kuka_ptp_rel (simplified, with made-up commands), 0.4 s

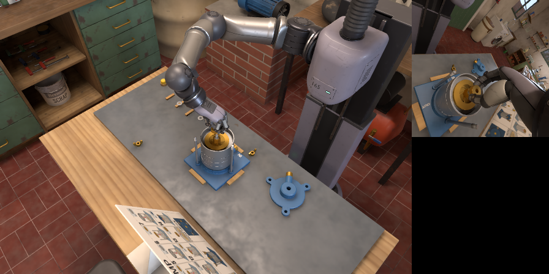R joints 101 51 86 86 -47 -88 -78, 470 -131 1044, -1 0 -100, -41 91 0, 17, tips 13 23 105, 20 52 105, 6 53 105, -8 37 47. Torso joints 785. Base. Camera 883 306 1755, -41 -47 -78, -74 68 -3

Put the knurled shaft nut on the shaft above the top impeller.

PTP_REL {A1 0.06, A2 -0.17, A3 -0.21, A4 -0.10, A5 0.06, A6 0.14, A7 -0.05}
GRIP(1.7)
SET_thumb({thumb_x -0.8, thumb_y -4.5, thumb_z 1.8})
SET_index({index_x 0.3, index_y 1.8, index_z 0.5})
SET_middle({middle_x 0.5, middle_y 2.0, middle_z 0.8})
